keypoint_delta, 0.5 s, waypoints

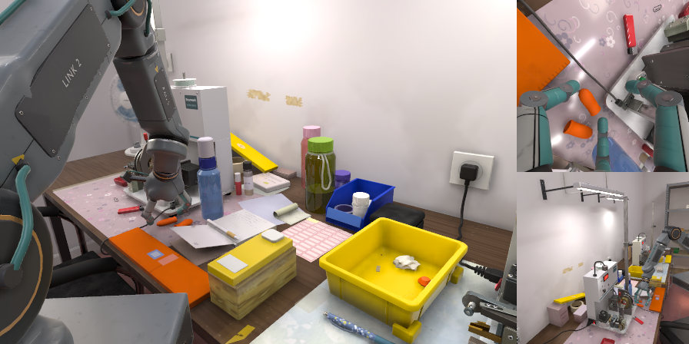R -276 363 804, -30 83 47, 46 -30 83, 76, tips 0 -47 147, 40 23 146, -40 23 146. Camera 406, -2 32 95, 100 5 0

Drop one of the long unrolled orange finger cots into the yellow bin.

R498518504499501497503498504t500500500i500500500m500500500
